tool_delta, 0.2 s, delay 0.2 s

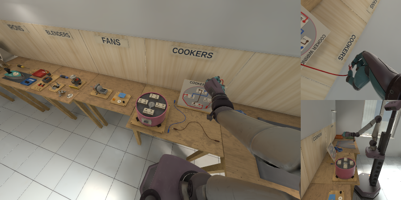R 373 370 423, 74 4 67, -67 -6 74, 1, tips 18 35 106, 19 56 108, 7 45 63, -10 43 56, -22 41 51. Base. Camera 795, 0 78 62, 100 0 0

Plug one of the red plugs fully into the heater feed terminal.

R500427539523504501499t500504498i501494496m500500501r500500500l500500500 B500500500
